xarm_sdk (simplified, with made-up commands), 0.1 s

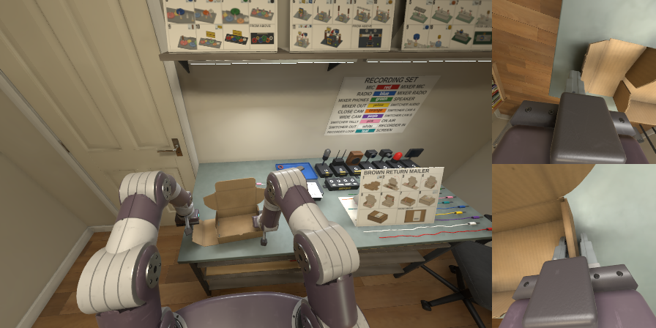R 495 -116 25, 58 4 -82, 8 -100 0, 26. L 452 221 54, -1 5 -100, 9 -99 -5, 0. Base. Head -5 40. Camera 27 -5 796, 77 -7 -64, -8 -100 0
right.set_servo_cartesian([495.3, -115.8, 24.7, 179.9, -35.3, 4.5])
right.set_gripper_position(236)
left.set_servo_cartesian([451.8, 220.7, 54.0, -177.0, 0.2, 5.0])
left.set_gripper_position(0)
base.move(0.0, 0.0, 0.0)
head.move(-4.9, 39.6)

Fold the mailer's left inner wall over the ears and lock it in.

right.set_servo_cartesian([493.8, -116.5, 19.4, 179.8, -36.0, 4.6])
left.set_servo_cartesian([453.0, 201.2, 56.1, -177.1, 0.4, 4.9])
left.set_gripper_position(5)
base.move(0.0, -0.1, 0.0)
